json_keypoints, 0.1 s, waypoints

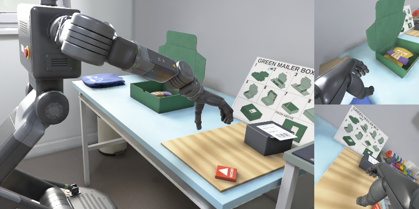R 377 -529 880, 19 -3 -98, 95 -25 19, 77, tips 15 1 125, 21 93 126, 4 93 125, -13 94 122, -28 95 107. L 491 310 919, -14 -41 -90, -95 33 0, 42, tips 15 -18 124, 21 -75 125, 4 -75 125, -12 -76 122, -28 -77 109. Base. Camera -265 -1150 1253, 53 78 -34, 84 -55 4
{"right": {"points": [353.8, -524.8, 997.3, 330.8, -516.4, 870.2, 423.0, -540.8, 889.1], "thumb": [15.2, 0.9, 124.8], "index": [20.6, 93.1, 125.9], "middle": [3.7, 93.1, 125.3], "ring": [-12.7, 94.2, 121.7], "little": [-27.6, 95.0, 107.0]}, "left": {"points": [507.8, 359.1, 1027.3, 461.3, 319.6, 919.4, 519.8, 299.4, 919.4], "thumb": [15.0, -18.1, 124.4], "index": [21.4, -75.1, 125.1], "middle": [4.2, -74.8, 125.2], "ring": [-12.5, -75.8, 121.7], "little": [-28.0, -77.5, 108.6]}, "base": [0.0, 0.0, 0.000]}

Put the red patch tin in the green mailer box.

{"right": {"points": [339.6, -566.1, 995.0, 317.5, -553.0, 868.0, 402.3, -597.5, 886.1], "thumb": [15.3, 0.6, 124.8], "index": [20.6, 92.6, 125.8], "middle": [3.7, 93.0, 125.3], "ring": [-12.8, 94.3, 121.8], "little": [-27.5, 95.7, 106.9]}, "left": {"points": [508.6, 360.0, 1026.7, 462.3, 320.4, 918.8, 520.5, 300.3, 918.7], "thumb": [14.8, -18.2, 124.4], "index": [21.4, -75.3, 125.1], "middle": [4.3, -74.0, 125.5], "ring": [-12.4, -75.2, 121.8], "little": [-27.9, -77.6, 108.6]}, "base": [0.0, -0.5, 0.000]}
